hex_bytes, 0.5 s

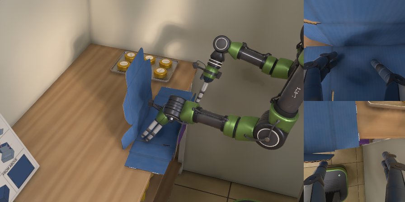R 262 1045 1551, -22 94 26, 27 -20 94, 126, tips 0 -75 146, 12 74 147, -12 74 147. L 33 1073 1287, -50 85 17, 38 3 93, 81, tips 0 49 146, 12 -48 147, -12 -49 147. Base. Camera 1094, 2 59 81, 100 -4 0

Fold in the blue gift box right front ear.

B0A6E691F92063D892000800800800800800800800800800800800800800800800540800800800800800800800800800800800800
